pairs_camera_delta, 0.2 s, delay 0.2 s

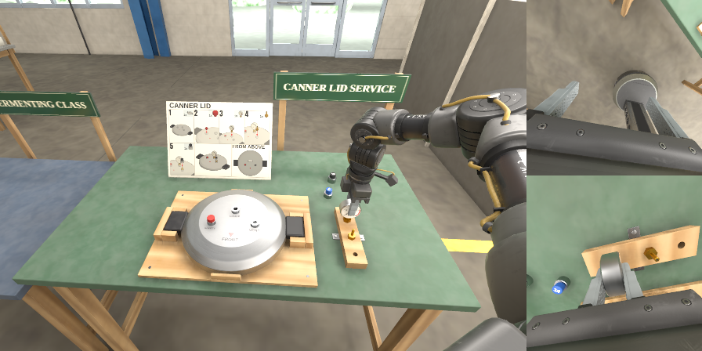R 274 101 808, 0 79 62, -6 62 -79, 26. L -495 233 317, 0 79 62, 91 -26 33, 110. Base. Head -25 38. Camera 661, 0 -79 -62

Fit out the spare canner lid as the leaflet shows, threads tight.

R: position x=-3 y=-30 z=-24 rotation rx=-0.1 ry=+0.0 rz=+0.0 grip=-26 | L: position x=+0 y=+0 z=+0 | base forward=+0 left=+0 turn_left=+0.0
